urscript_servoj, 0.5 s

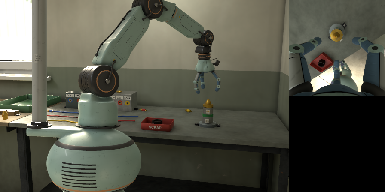R joints 44 30 81 7 56 118, 425 -409 195, 10 -9 -99, -96 -26 -8, 89, tips 0 -53 146, 46 26 146, -45 27 146. Torso joints 285. Base. Camera -1098 -354 422, 97 16 -17, 17 -99 0
servoj([0.7707, 0.5229, 1.4218, 0.1156, 0.9750, 2.0666])
rq_move(95)
set_thumb([0.000, -0.053, 0.146])
set_index([0.046, 0.026, 0.146])
set_middle([-0.045, 0.027, 0.146])
set_torso([0.285])
set_base([0.000, 0.000, 0.0000])

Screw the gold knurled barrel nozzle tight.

servoj([0.7822, 0.2129, 1.8627, 0.1905, 0.5645, 1.8226])
rq_move(93)
set_middle([-0.046, 0.027, 0.146])
set_base([0.000, 0.000, -0.0001])
